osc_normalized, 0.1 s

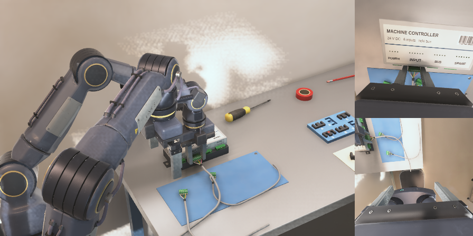R 372 -64 1167, 0 0 -100, 0 -100 0, 110. L 582 189 892, 0 -4 -100, 100 -1 0, 35. Camera 43 -860 1892, 34 74 -58, 89 -45 -5

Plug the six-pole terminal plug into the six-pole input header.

[0.000, 0.002, 0.000, 0.000, 0.000, 0.001, -1.00, 0.001, -0.032, 0.003, 0.014, -0.004, 0.005, 0.19]
